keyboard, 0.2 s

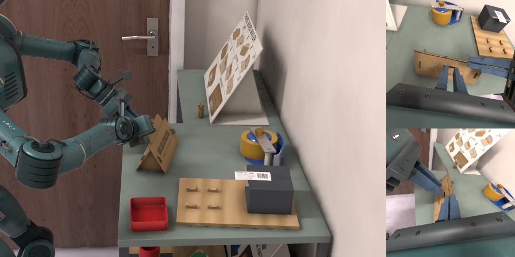R -103 799 1584, 38 43 82, 86 -49 -14, 2. L -124 811 1637, 75 64 -14, -17 -1 -98, 13. Base. Camera 904, 1 45 90, 100 -3 0

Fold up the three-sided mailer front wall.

R> x2 L> d7 r25 x13
